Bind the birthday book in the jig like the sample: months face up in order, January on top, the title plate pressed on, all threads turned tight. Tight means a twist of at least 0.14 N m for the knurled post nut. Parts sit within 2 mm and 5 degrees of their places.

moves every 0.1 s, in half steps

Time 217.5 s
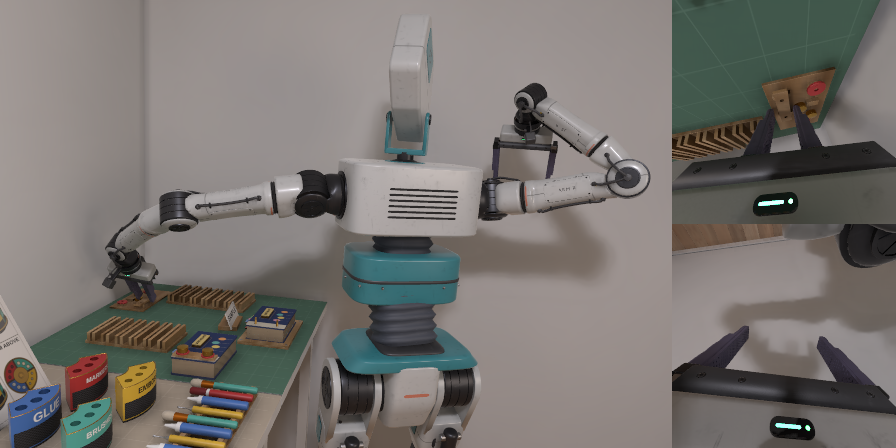C510 R636527605521582553407500537128e670517533 L360638622501576565401490514035e412552537

L500500500
L500500500500500500465
hold
hold
hold
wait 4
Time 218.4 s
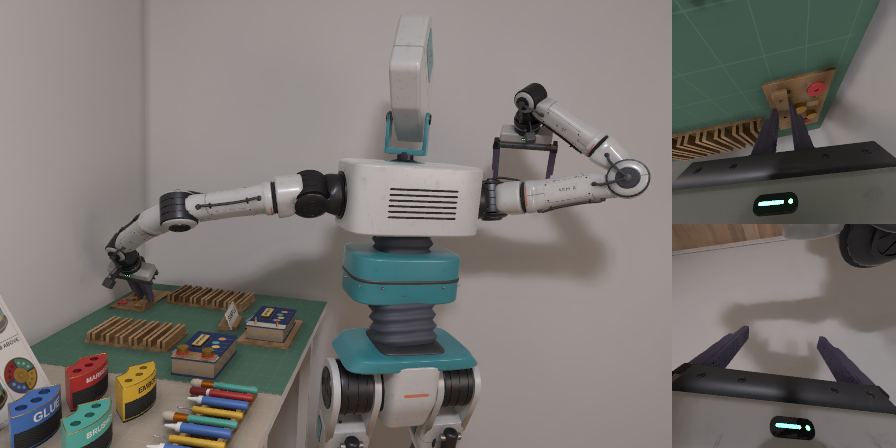C510 R636527605521582553407500537128e670517533 L360638622501576565401490514021e412552537

L500468500
L504436499500502500500
L523420490500512500500
L543422480500524500500
L568444468500534500500
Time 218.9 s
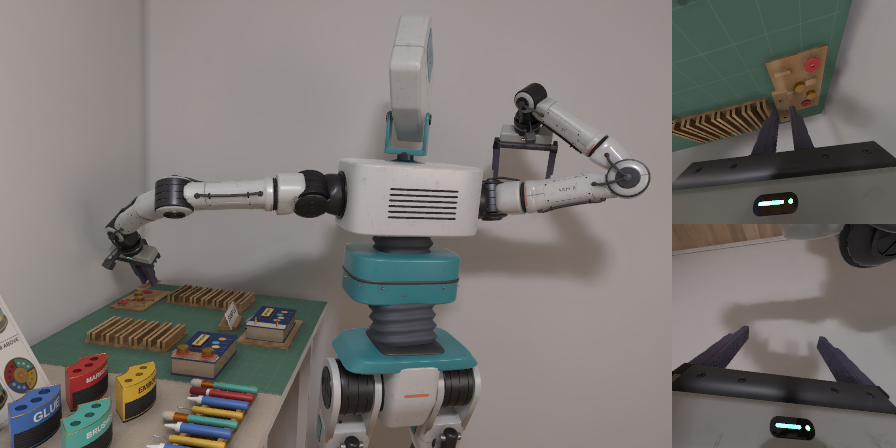C510 R636527605521582553407500537128e670517533 L364622620506576564403489522021e411542529

L590474456502540499500
L599494452500542497500e508464461
L599500452500542497500
L599500452502542499500
L598502447500542500500
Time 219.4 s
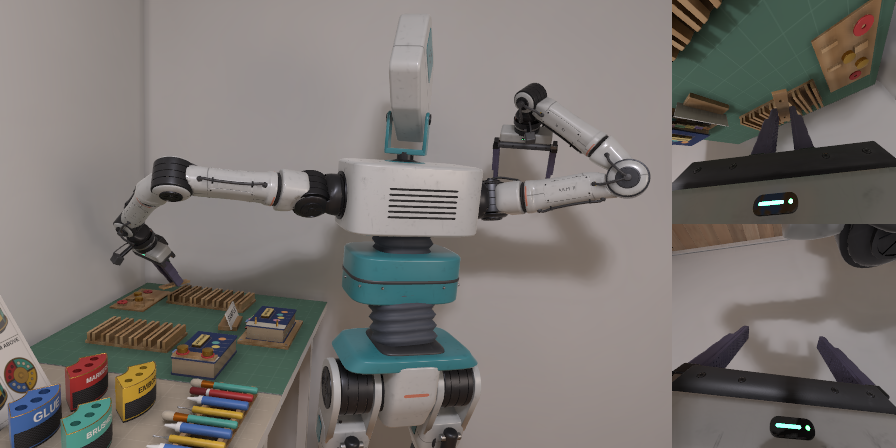C510 R636527605521582552407500537128e670517533 L390619607530576558419489557021e414531519

L598500447499542498500
L598500447499540498500
L598502447499540498500
L597500449499540498500
L595500447499542498500
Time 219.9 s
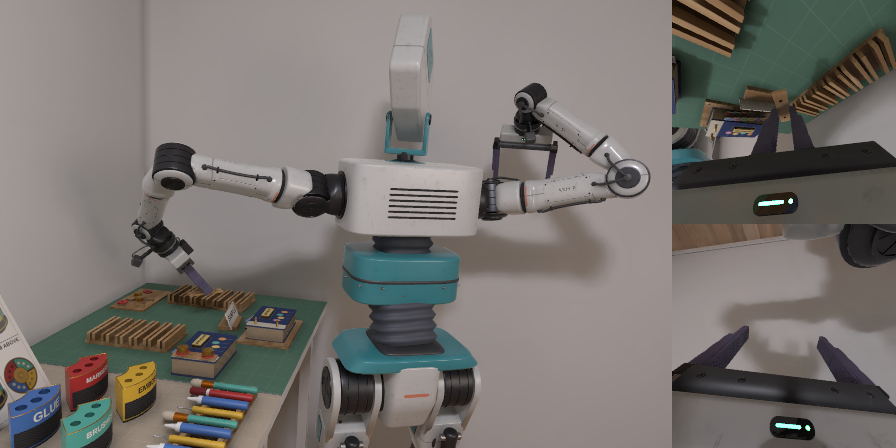C510 R636527605521582553407500537128e670517533 L418619592549576542446489583021e417524512

L595500447500542500500
L595500447502540499500
L593500447499540498500
L593500447499540498500
L593500447499540498500
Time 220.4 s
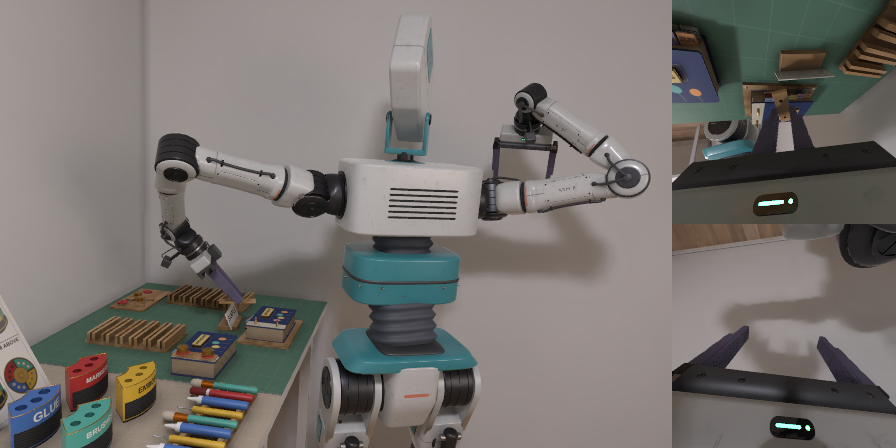C510 R636527605521582553407500537128e670517533 L444619577561576520482489598021e420519509

L591500445499540498500
L585500447500538500500
L564512461500530500500
L539524478499520498500
L517518489499510498500
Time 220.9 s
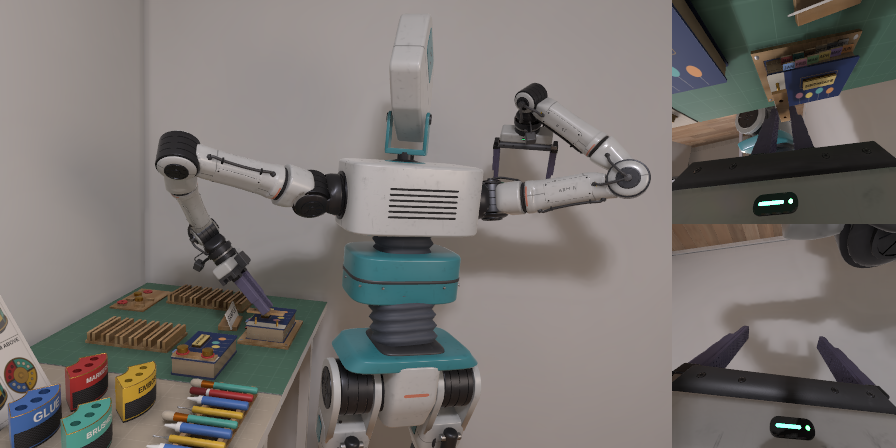C510 R636527605521582553407500537128e670517533 L464622565565576500513490599021e419519510

L503506498
hold
hold
hold
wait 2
L497506502
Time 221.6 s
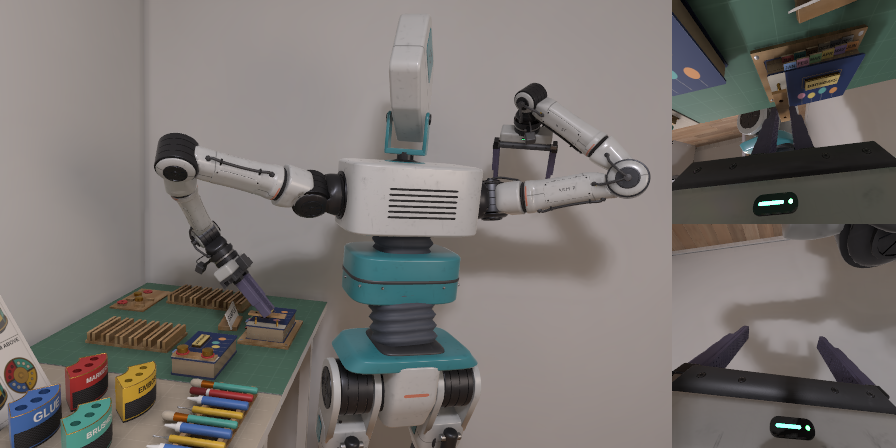C510 R636527605521582553407500537128e670517533 L464623565565576499514490599021e419520511

L492510503
L494512502
L498514501
L500518500
L500522500
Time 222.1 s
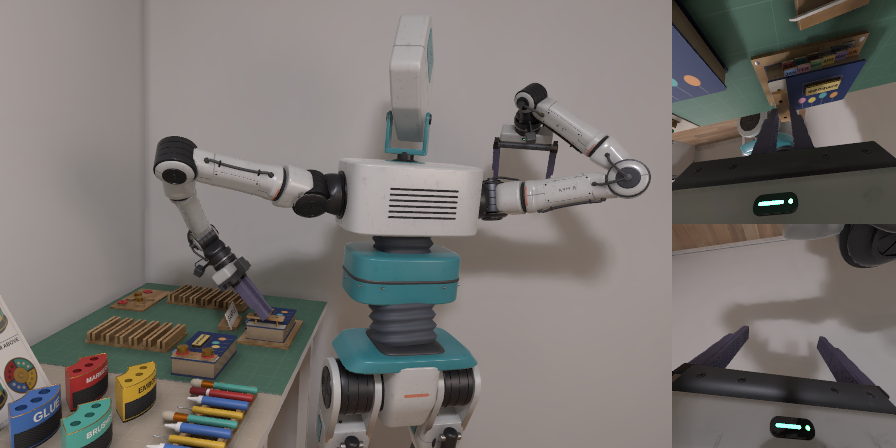C510 R636527605521582553407500537128e670517533 L463625565565576499514490599021e418522512

L500522500
L500520500
hold
hold
L497510500
L496502501
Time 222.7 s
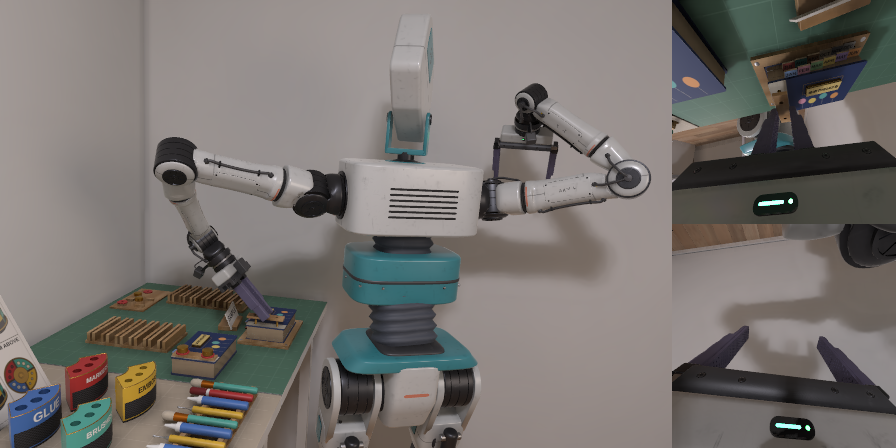C510 R636528605521582553407499537128e670517534 L463625566566575499514490599021e418522513

L496500498
hold
L500500497
L503500498
L504500499
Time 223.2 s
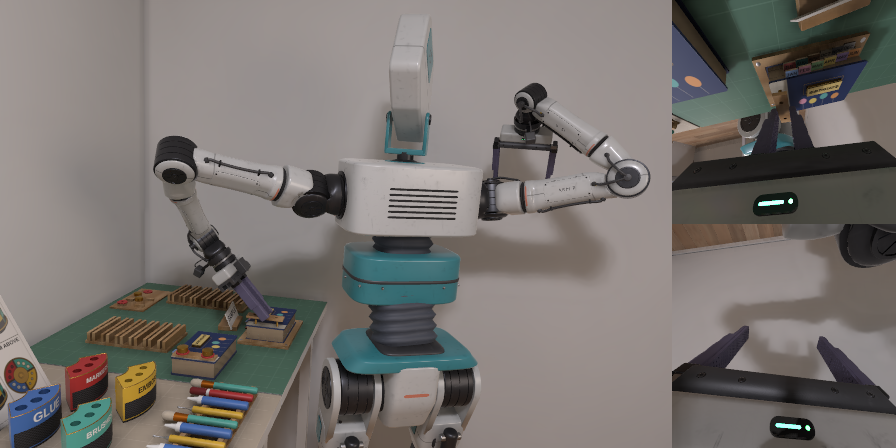C510 R636527605521582553407500537128e670517533 L463625565565576499514490599021e418521512

L506500501
L504500502
L501500504
hold
L498500504
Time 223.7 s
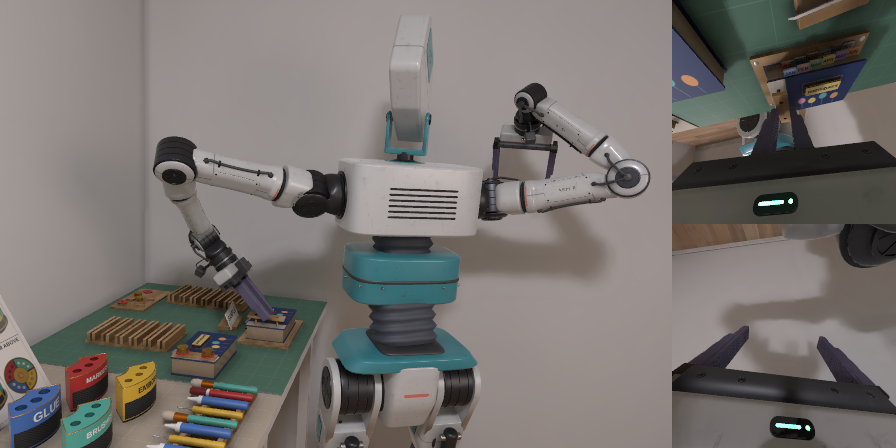C510 R636527605521582553407500537128e670517533 L464625566565576499514490599021e418522512

L497500502
L496500501
L496500501
L497500500
L500500497
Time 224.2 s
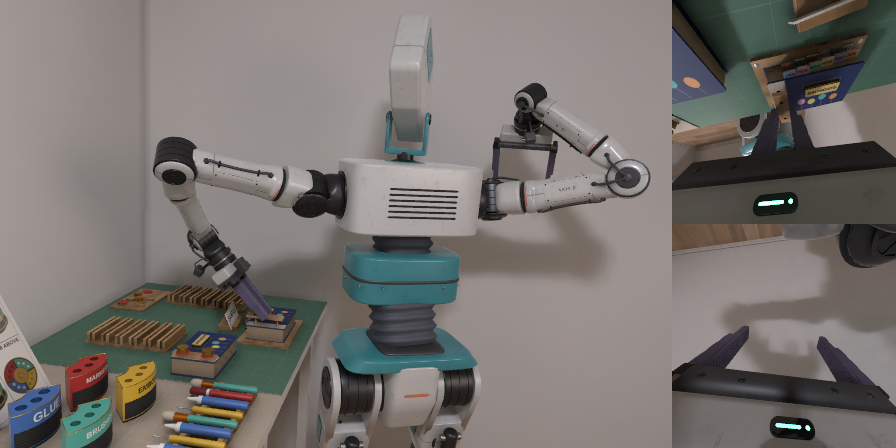C510 R636527605521582553407500537128e670517533 L463625566565576499514490599021e418522512

L503502498
L503510498
L502518499
L502518499
hold
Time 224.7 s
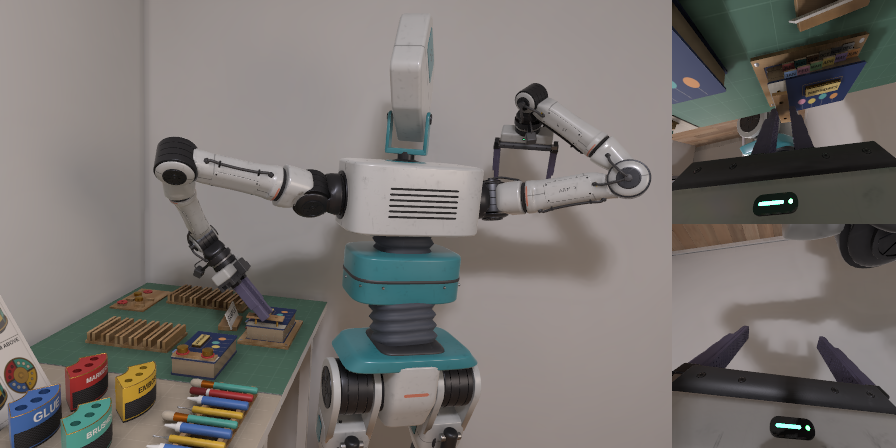C510 R636528605521583553407499537128e670517533 L463625566566576499513490599021e418522513

hold
L499510498
L496502498
L498500497
L499500496
L502500496
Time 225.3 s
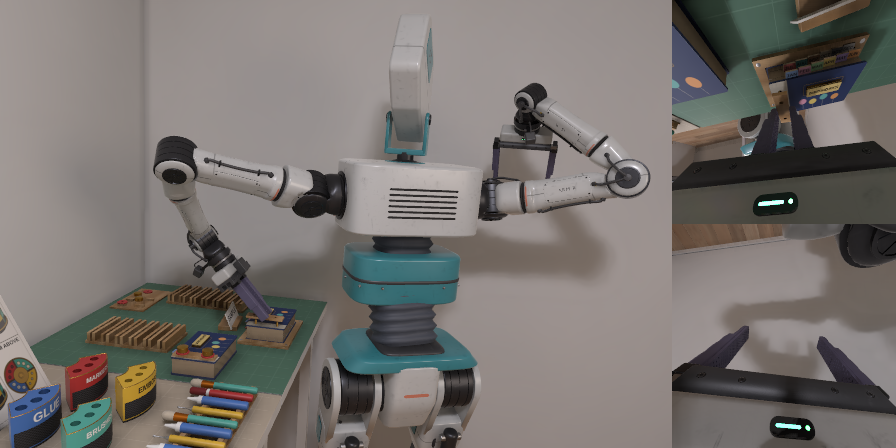C510 R636527605521582553407500537128e670517533 L463625565565576499514490599021e418521512

L505500496
L504500499
L504500502
L504500505
hold
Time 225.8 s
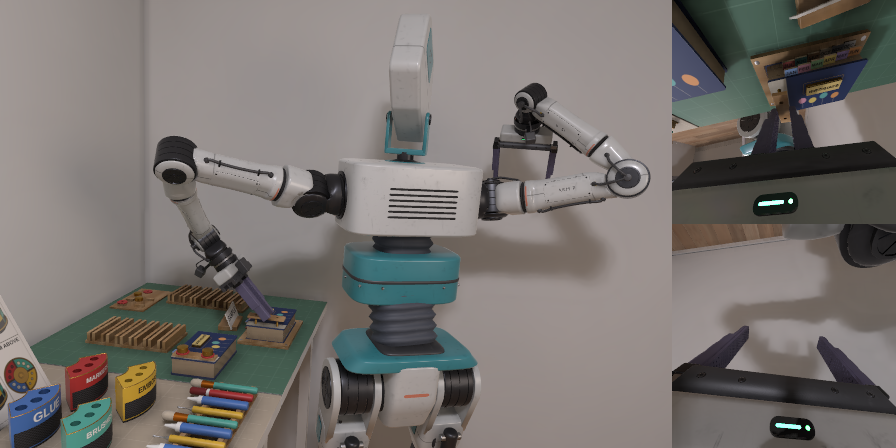C510 R636527605521582553407500537128e670517533 L464625565565576499514490599021e418521512

L499500506
hold
L495500504
L494500502
L494500499
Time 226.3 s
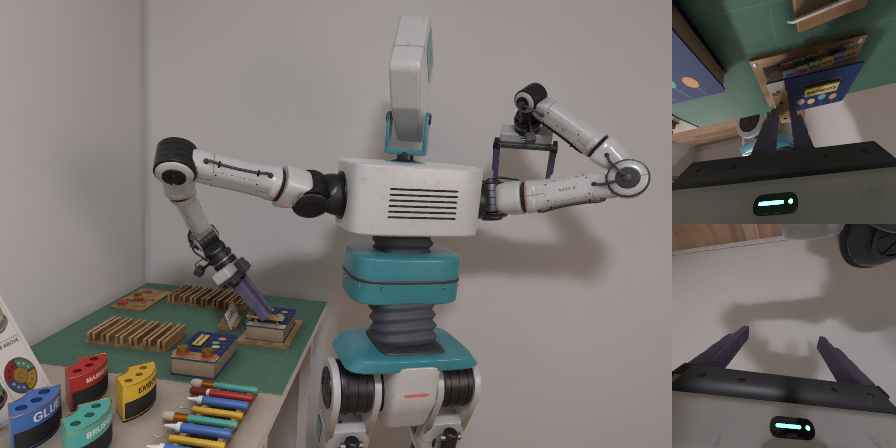C510 R636527605521582553407500537128e670517533 L463625566565576499514490599021e418522513

hold
L500500497
L503502498
L503510498
L503518498
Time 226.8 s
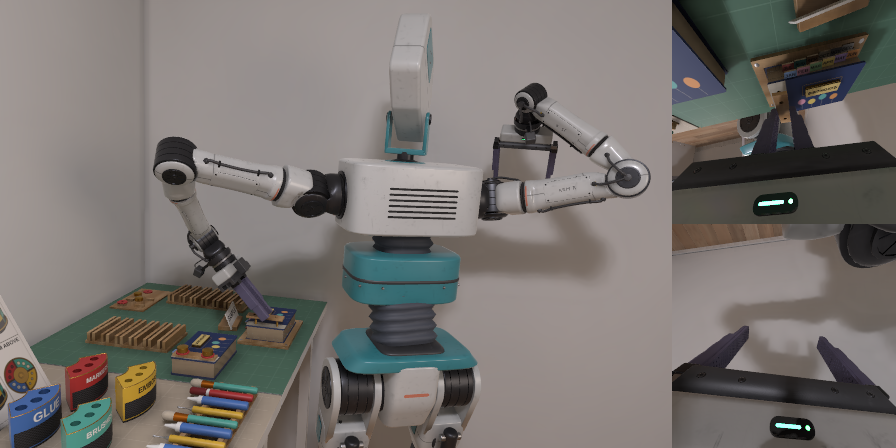C510 R636527605521582553407500537128e670517533 L463625566565576499514489599021e418522512

L503518498
hold
hold
L500510497
L499502498
L500500497
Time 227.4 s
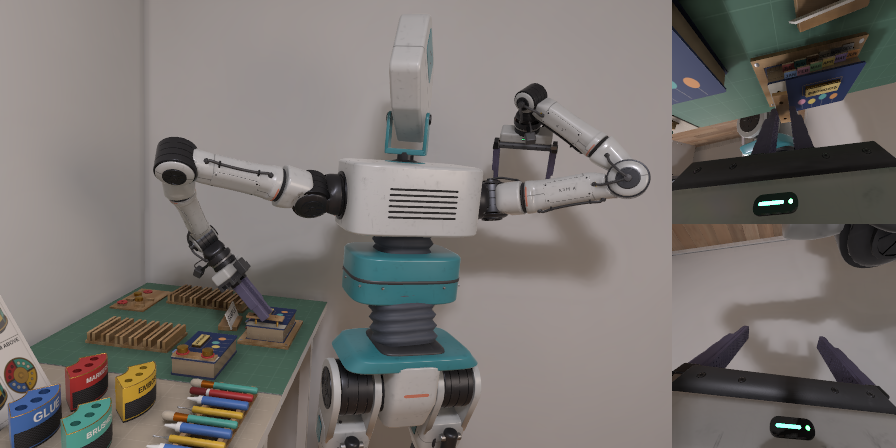C510 R636528605521583553407500537128e670517534 L463625566565576499513490599021e418522512

hold
L502500496
hold
L502500499
L503500500
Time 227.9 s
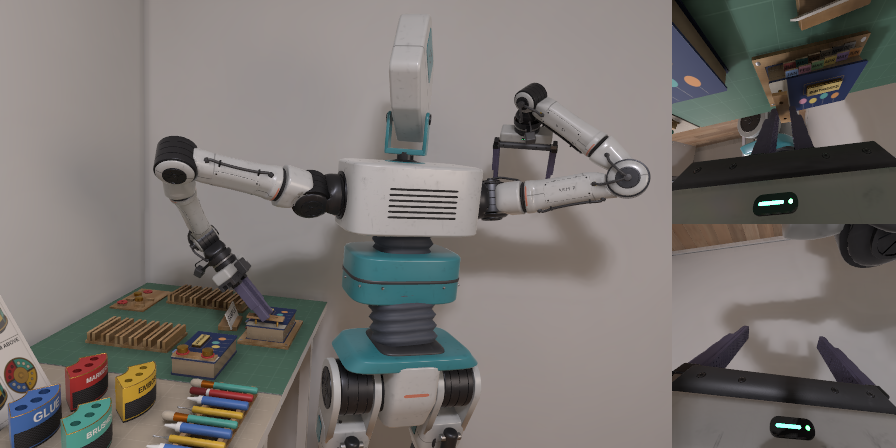C510 R636527605521582553407500537128e670517533 L463625565565576499514490599021e418521512

L502500503
hold
L500500503
hold
L497500502
hold
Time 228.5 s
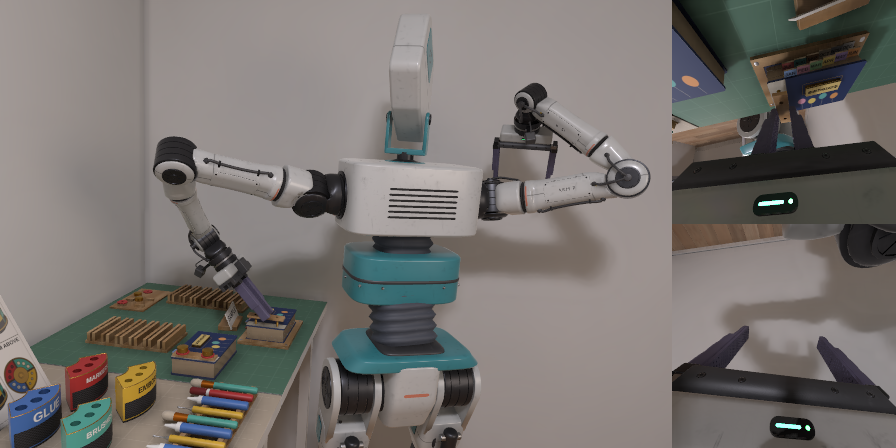C510 R636527605521582553407500537128e670517533 L463625566565576499514490599021e418522512

L497500500
hold
hold
L502502499
L502510499
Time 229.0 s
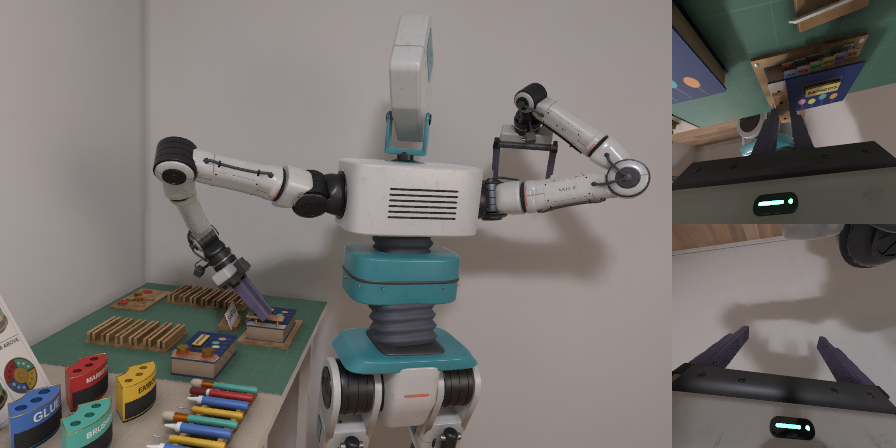C510 R636527605521582553407500537128e670517533 L463625566565576499514490599021e418522512

L502518499
L502518499
hold
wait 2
L499508498
L496500498
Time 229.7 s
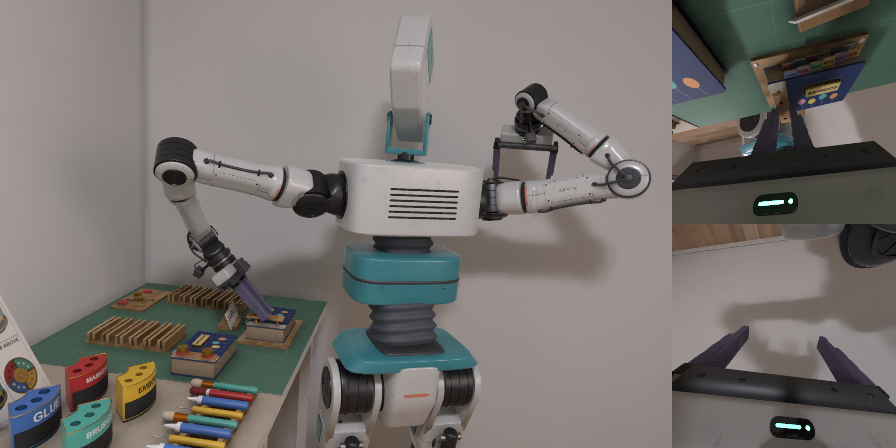C510 R636528605521582553407500537128e670517534 L463625566566576499514489599021e418522513

L495498496
L499498496
L504500495
L505500496
L507500500
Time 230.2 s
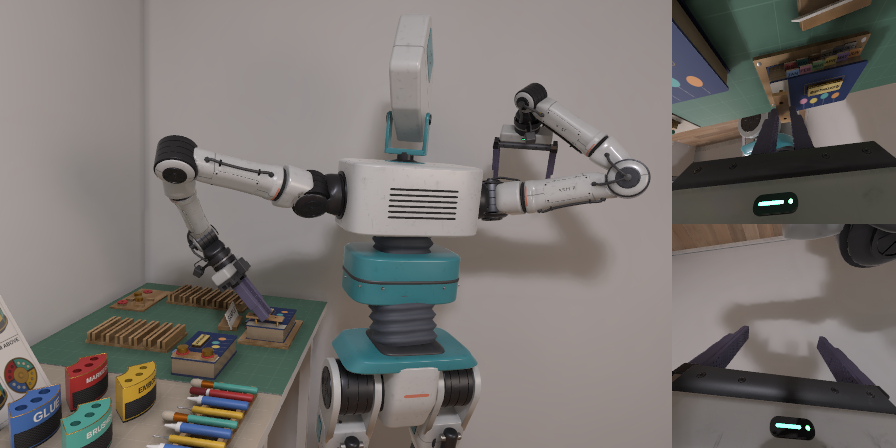C510 R636527605521582553407500537128e670517533 L463625565565576499514490599021e418521512

L507500502
L504500505
L502500506
L499500506
L496500505
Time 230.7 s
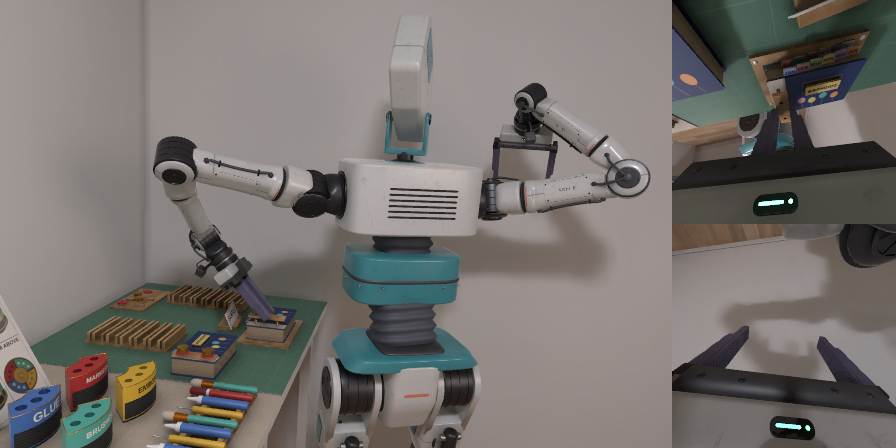C510 R636527605521582553407500537128e670517533 L464625566565576499514490599021e418522512

L495500504
L494500502
L494500499
L496502498
L500502497
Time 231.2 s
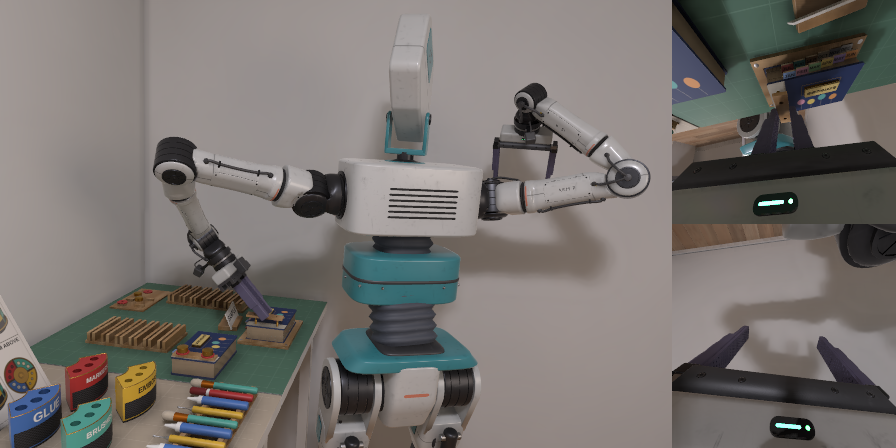C510 R636527605521582553407500537128e670517533 L463625566565576499514490599021e418522512

L505502496
L505510496
L502518499
L502518499
hold
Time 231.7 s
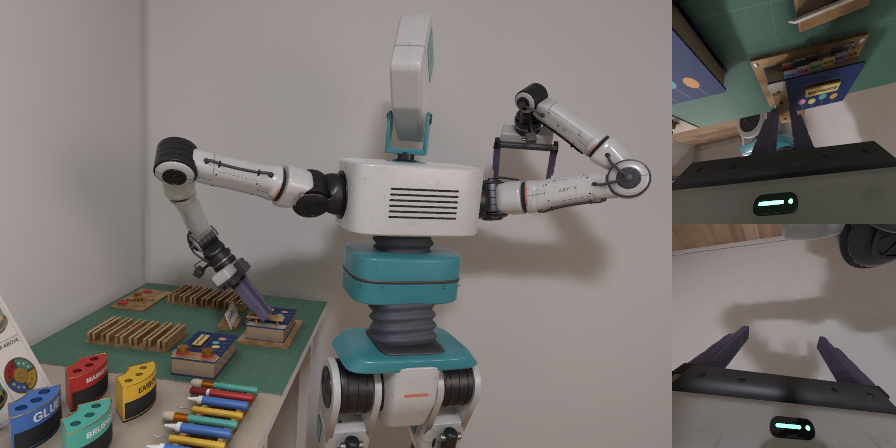C510 R636528605521582553407499537128e670517533 L463625566565576499513489599021e418522513

hold
L499506498495500504500
L498496497491500505500
L498494497492500503500
hold
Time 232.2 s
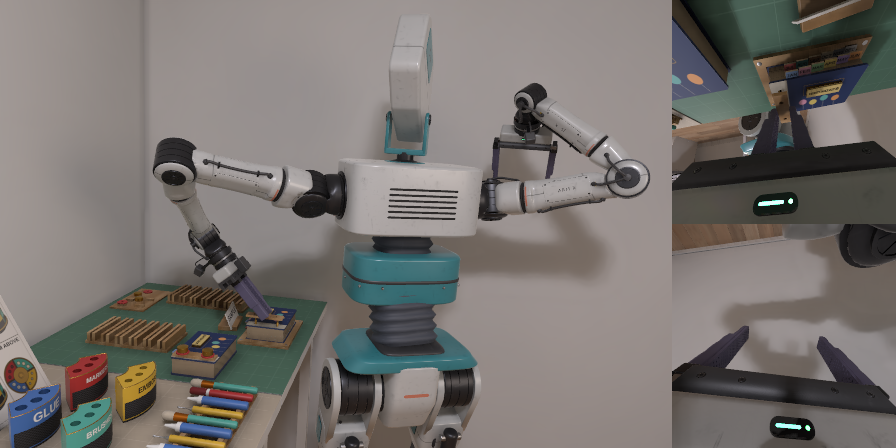C510 R636527605521582553407500537128e670517533 L463625565564577496513494599021e417522513

hold
hold
hold
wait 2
L501502502497500500500
L502504503
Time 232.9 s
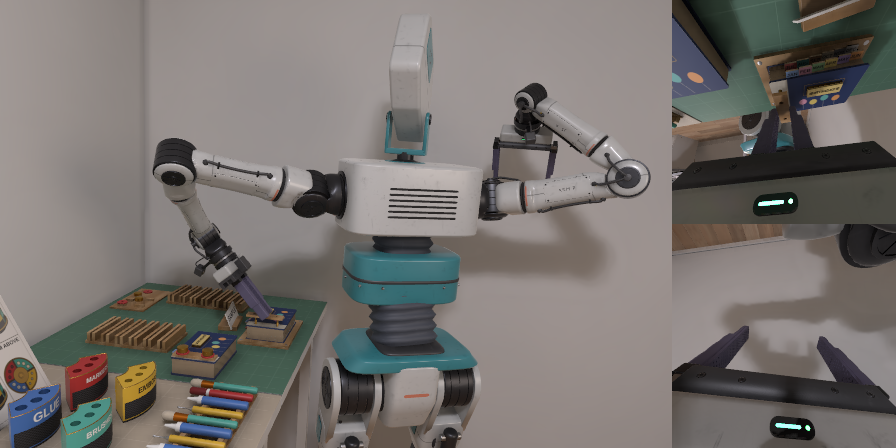C510 R636527605521582553407500537128e670517533 L463625565564577495513495599021e417523513

L501506502497500500500
L500504500
L500502500
L500504500
L500504503
hold
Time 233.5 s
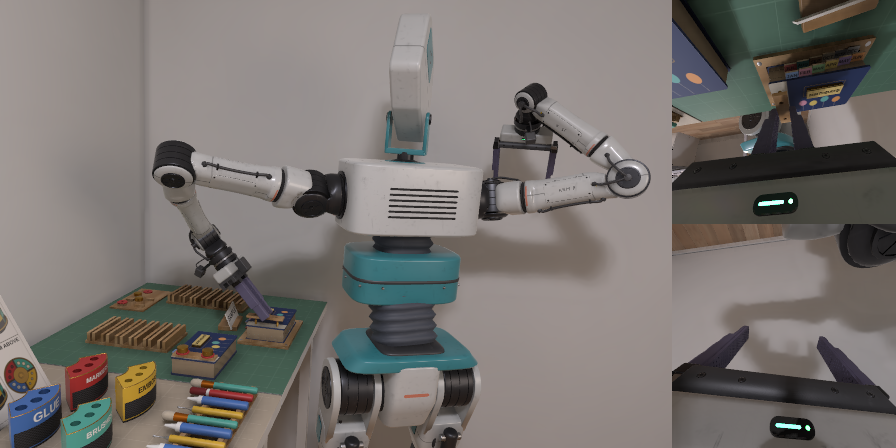C510 R636527605521582553407500537128e670517533 L463626566565576494514497599021e417524514

L500506500
hold
L500508500
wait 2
L500504500501498502500
L502502499
L504502499
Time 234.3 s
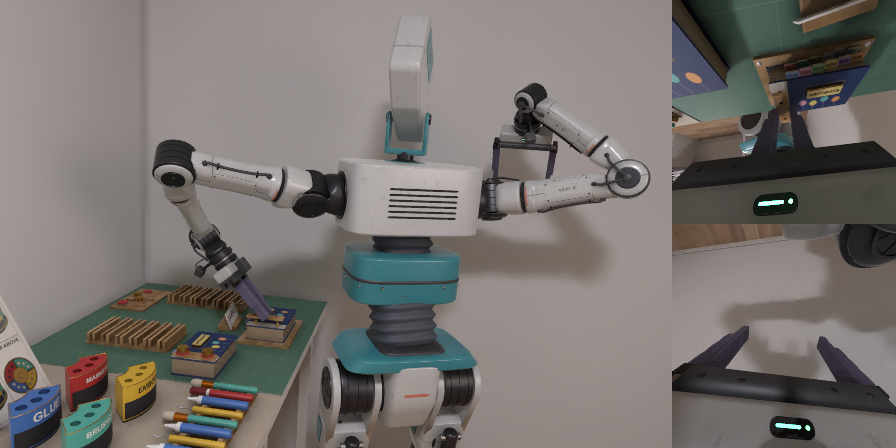C510 R636527605521582553407500537128e670517533 L463625566564576495513496599021e417523514

hold
L504502499
L504504499
L502504499
L499504498
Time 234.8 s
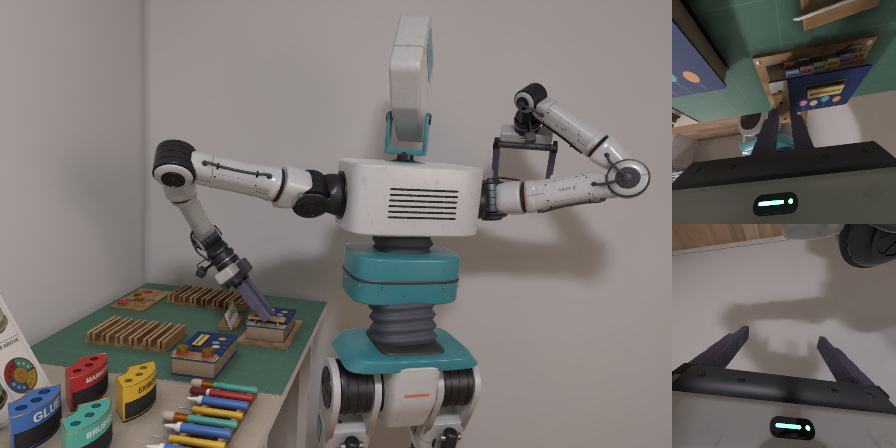C510 R636527605521582553407500537128e670517533 L464626566564577495513496599021e417523514

hold
L500502500
hold
hold
L500504500
L500506500
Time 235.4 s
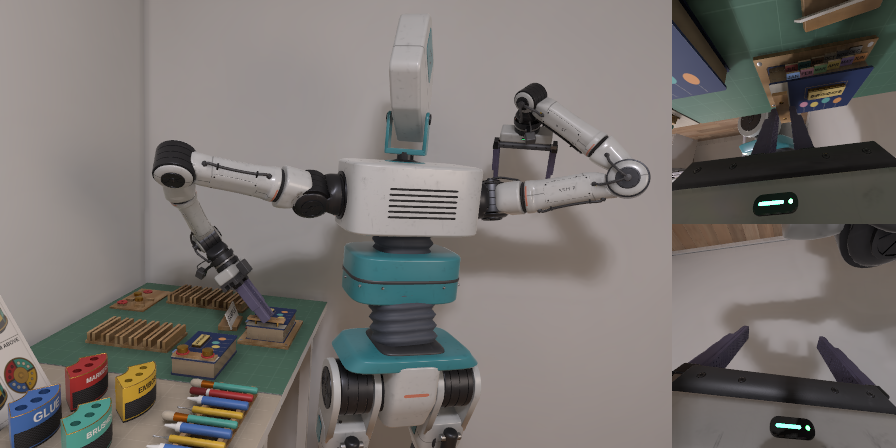C510 R636527605521582553407500537128e670517533 L464627566564577495513496599021e417524514

L500510500
L500510500
L498506501
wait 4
L498502501
hold
L498502501500498500500
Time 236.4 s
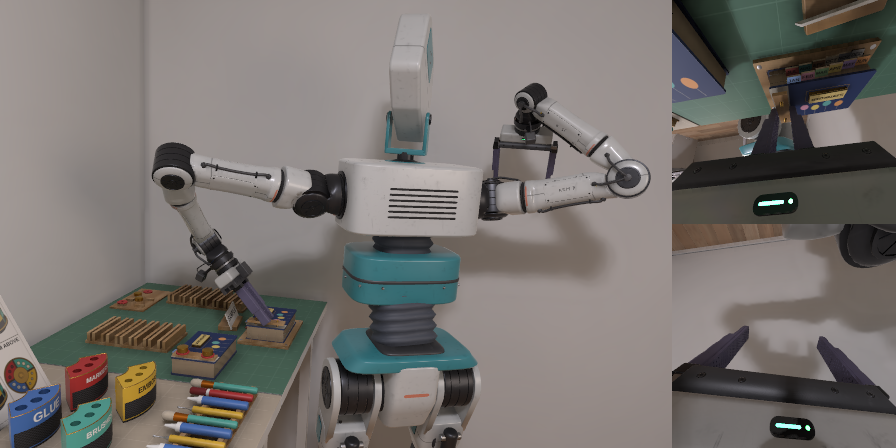C510 R636527605521582553407500537128e670517533 L464629566564576495513496599021e416525515

L498500501
hold
L498500501
hold
L498502501
L498502501500500500510
hold
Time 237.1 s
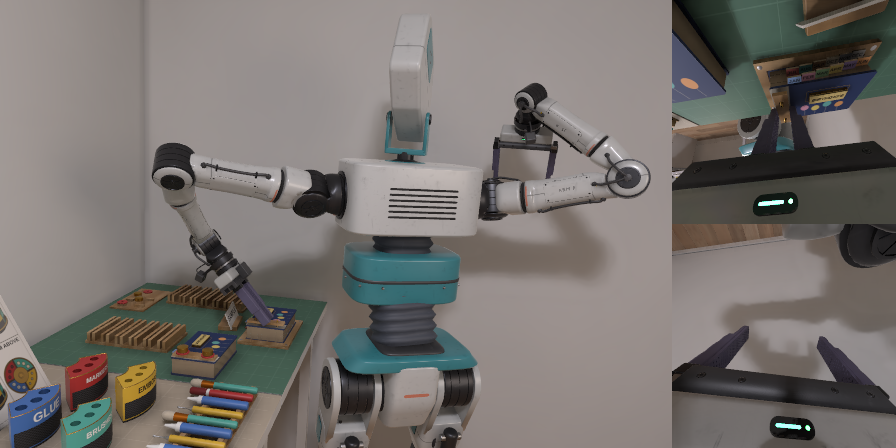C510 R636527605521582553407500537128e670517533 L464629566564576495512496599024e416525515

L498502501
hold
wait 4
L502500499
L503500498
hold
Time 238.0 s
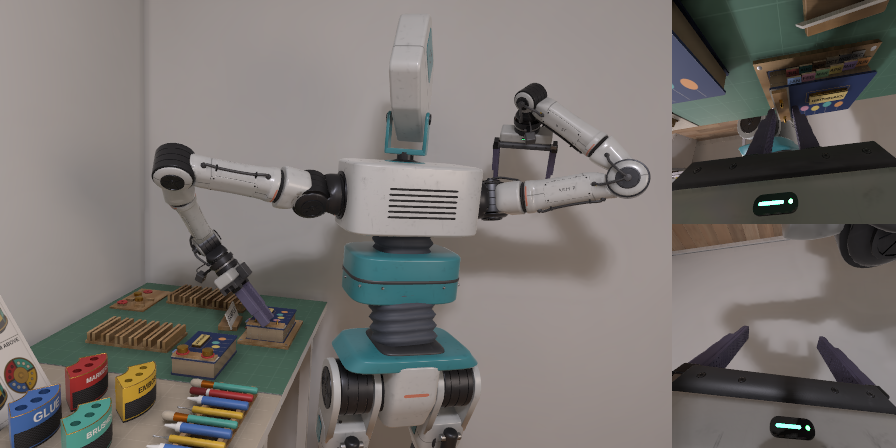C510 R636527605521582553407500537128e670517533 L464629566564576495512496599031e416525515

hold
hold
L494466502
L483438508500496500510
L453450524500480503500
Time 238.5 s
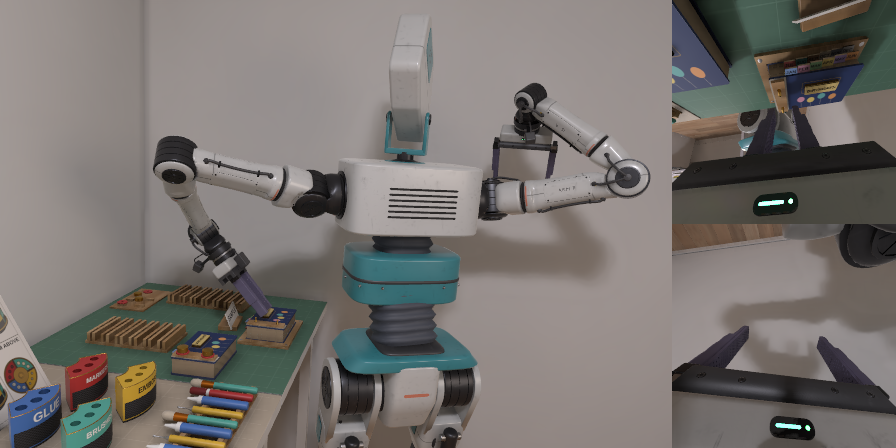C510 R636527605521582553407500537128e670517533 L461621567564577497509496600031e418521512

L418476541500464503500
L399494550500450503500
L395500550498442504500
L395502550498440507500
L393502552498440507500
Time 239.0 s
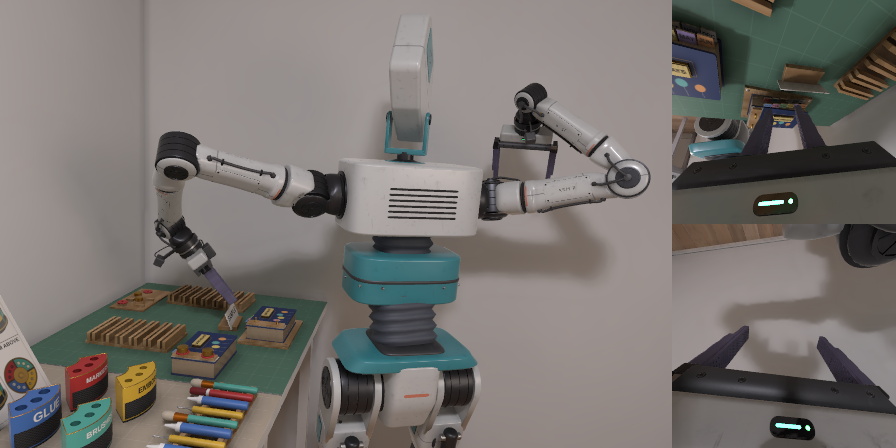C510 R636527605521582553407500537128e670517533 L433619580554580527459497591041e420519509

L391502551496440505500
L391502548495440504500
L391502548496440505500
L391502548495440506500
L391502546494440505500
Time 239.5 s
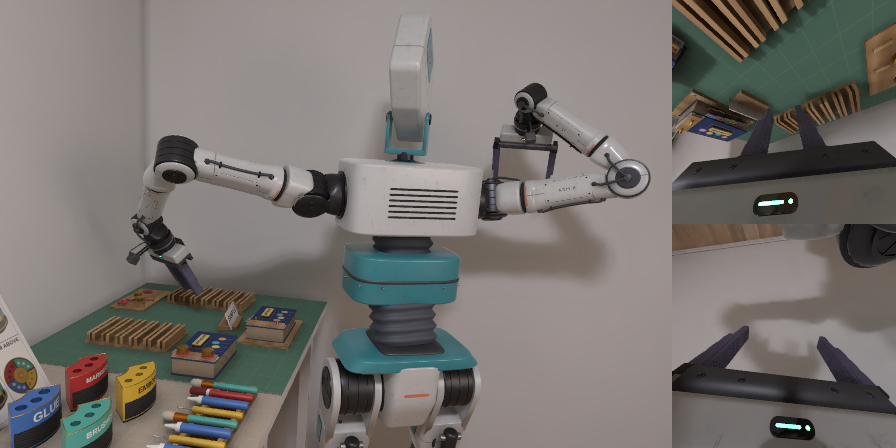C510 R636527605521582553407500537128e670517533 L402620594529583547416498554041e419521511

L390502544494442502500
L389500542494440502500
L389500542494440502500
L390502541494440502500
L389502540494440502500
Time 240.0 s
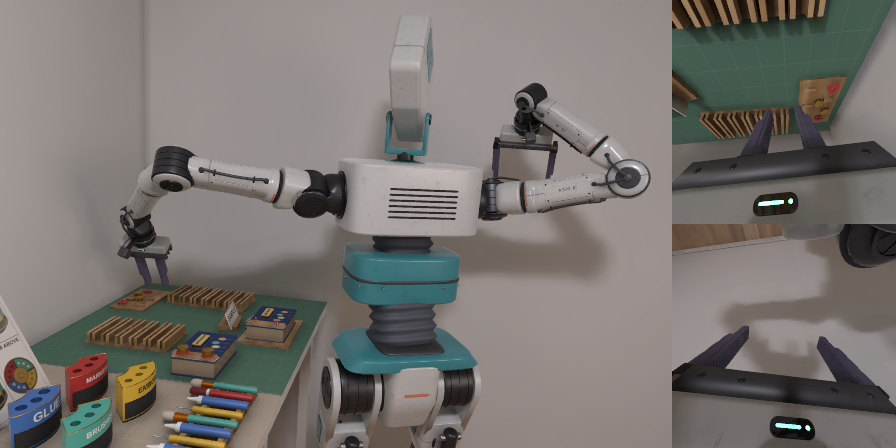C510 R636527605521582553407500537128e670517533 L375620605503586551400500506041e415526519

L389502540494440499500
L391504538494440499500
L396518535494440499500
L408534528494440499500
L442550517494454499500
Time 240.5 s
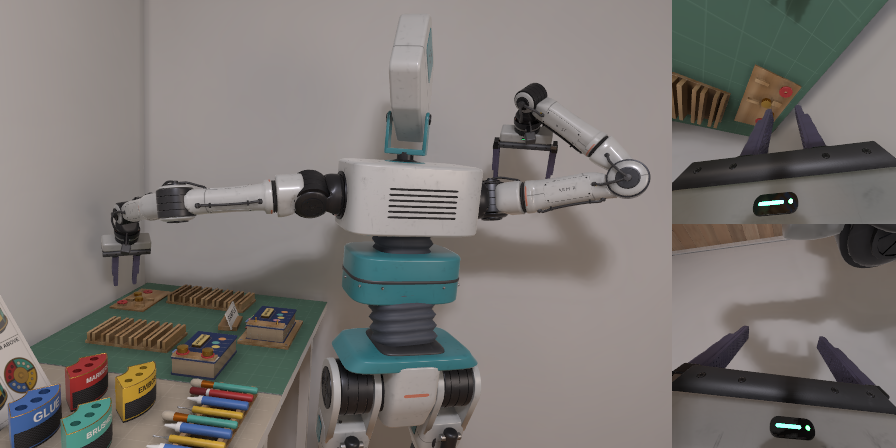C510 R636527605521583553407500537128e670517534 L345625615477589540415501448041e411547534

L478554507496470501500
L494534499498484501500
L499512498
hold
hold
hold
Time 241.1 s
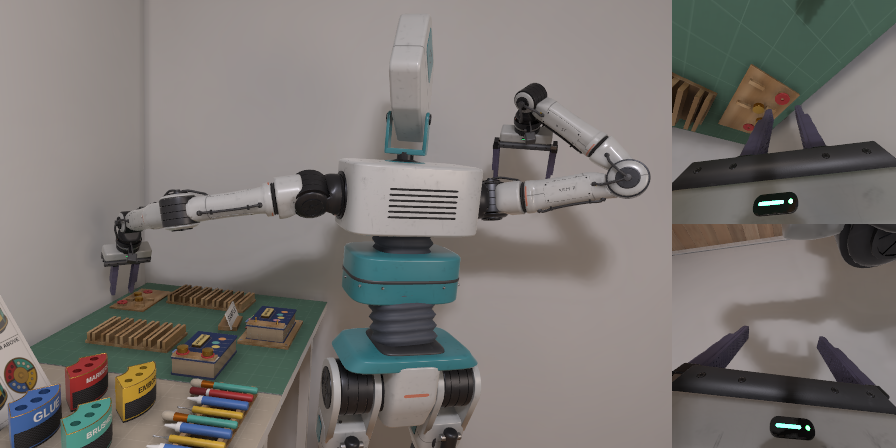C510 R636527605521582553407500537128e670517533 L343632615473589536421501439041e412553538

hold
hold
L501516502
L501534502
L500538500498502501500
L500528500
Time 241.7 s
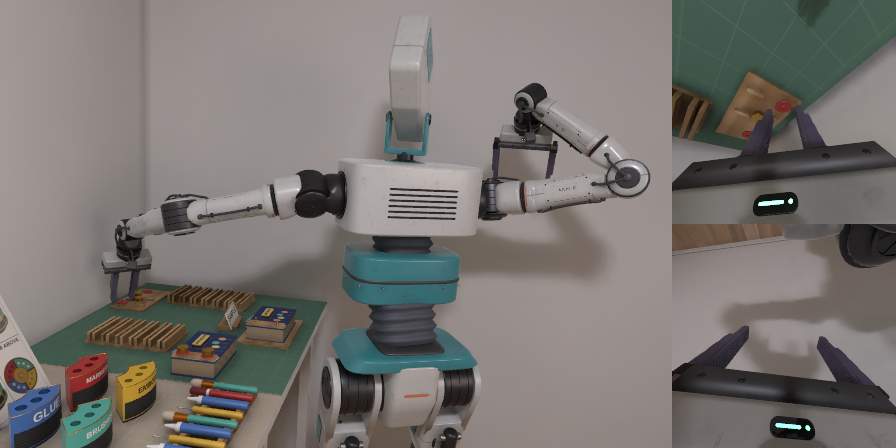C510 R636527605521583553407500537128e670517533 L343638615473589536420500440041e412556540

L500516500
hold
hold
L500500500501498502460
hold
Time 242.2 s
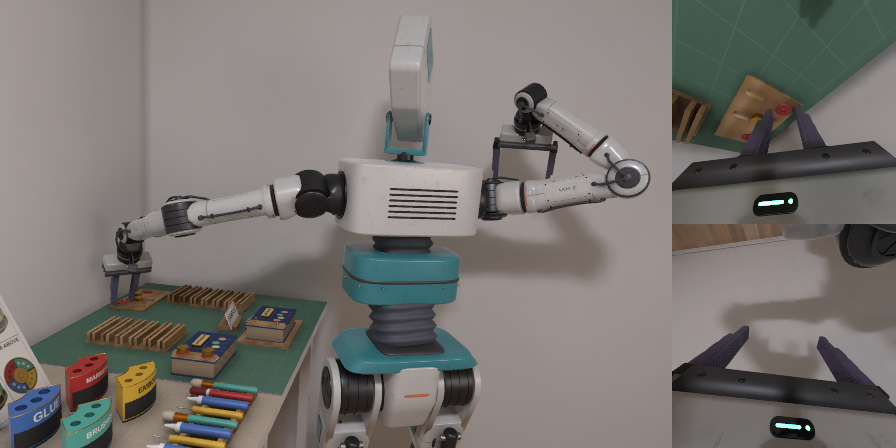C510 R636527605521582553407500537128e670517533 L343639615472589536420499439041e413557540

L502500499500500500500
hold
hold
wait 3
L498470501
L503440500500504500500
